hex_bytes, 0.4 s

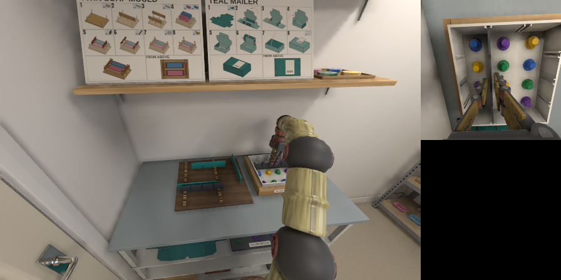R 389 628 679, -1 100 0, 11 0 -99, 16. Base. Camera 707, 0 56 83, 100 0 0

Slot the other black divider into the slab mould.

8077FB735800800800E0F800800800
